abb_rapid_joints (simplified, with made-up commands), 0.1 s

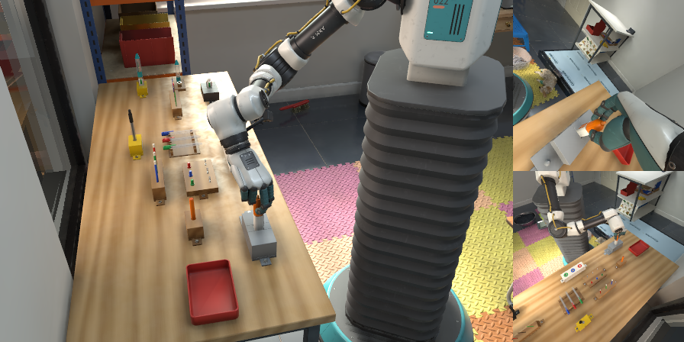R joints -1 46 109 71 -74 -44, 415 -362 121, 0 0 -100, 55 83 0, 13, tips 16 31 124, 24 60 125, 5 60 125, -10 43 56, -22 41 51. Torso joints 447. Base. Camera 1201 -44 804, -76 -31 -57, -37 93 -1
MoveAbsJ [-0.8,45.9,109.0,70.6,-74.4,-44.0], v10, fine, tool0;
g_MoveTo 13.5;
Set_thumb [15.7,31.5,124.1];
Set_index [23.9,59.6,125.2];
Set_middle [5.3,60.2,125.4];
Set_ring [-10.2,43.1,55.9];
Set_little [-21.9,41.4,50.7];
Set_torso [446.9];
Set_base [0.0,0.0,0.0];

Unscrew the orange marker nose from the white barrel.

MoveAbsJ [12.0,39.1,97.7,75.5,-97.9,-72.0], v600, fine, tool0;
g_MoveTo 0.0;
Set_thumb [15.7,40.5,121.6];
Set_index [23.4,55.7,123.7];
Set_middle [5.3,55.8,123.4];
Set_ring [-10.2,42.8,55.8];
Set_little [-21.1,40.7,51.3];
Set_base [0.1,0.0,0.0];
